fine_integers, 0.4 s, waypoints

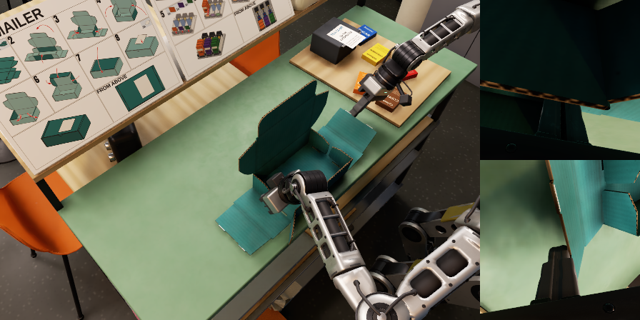R 454 -7 58, 27 51 -82, 9 83 55, 0. L 482 342 19, 52 -5 -85, 10 100 0, 2. Base. Camera 183 797 925, 38 -44 -81, -76 -65 0
45362,-742,5774,2425,27781,8173,0,48229,34160,1944,1275,25850,-403,222,0,0,0

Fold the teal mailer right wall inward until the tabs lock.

45507,201,6705,2482,27675,8623,0,48056,34133,969,1337,26206,-398,41,4,3,0
